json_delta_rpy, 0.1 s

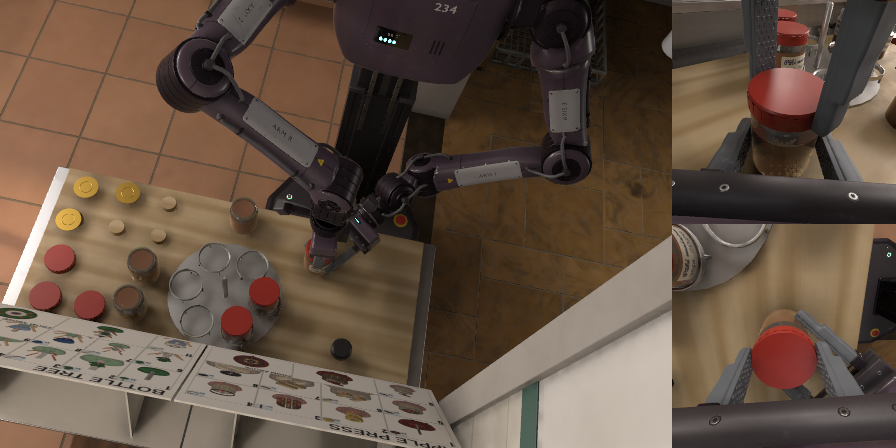R 397 -76 975, 0 0 -100, -100 -6 0, 58. L 394 -72 927, 72 -61 -34, -65 -76 0, 57. Base. Camera 953 -112 2227, -44 4 -90, -17 98 13

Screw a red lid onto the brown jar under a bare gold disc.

{"right": {"position": {"x": -1.0, "y": 0.7, "z": -0.2}, "rotation": {"roll": 0.0, "pitch": 0.0, "yaw": -12.1}, "grip": 0.41}, "left": {"grip": 0.40}}
